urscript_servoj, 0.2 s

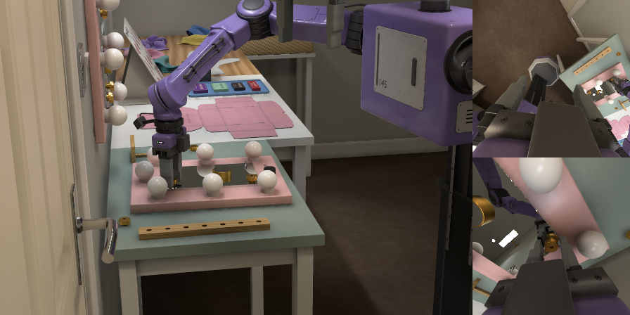R joints 101 48 53 85 -58 -74 -87, 551 -317 49, 0 0 -100, 65 76 0, 35. L joints 154 40 59 99 94 123 -146, 420 180 453, 0 0 -100, 46 -89 0, 94. Torso joints 765. Base. Camera 968 1364 662, -31 -90 -31, -94 33 -2
servoj([1.7693, 0.8442, 0.9282, 1.4782, -1.0138, -1.2972, -1.5267]) # right
rq_move(159) # right
servoj([2.6855, 0.6980, 1.0235, 1.7200, 1.6457, 2.1422, -2.5505]) # left
rq_move(0) # left
set_torso([0.765])
set_base([0.000, 0.000, 0.0000])

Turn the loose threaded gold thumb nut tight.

servoj([1.7394, 0.8563, 0.9709, 1.4767, -1.0335, -1.3186, -1.7773]) # right
servoj([2.6843, 0.6992, 1.0235, 1.7221, 1.6457, 2.1400, -2.5484]) # left
set_base([0.000, 0.000, 0.0002])
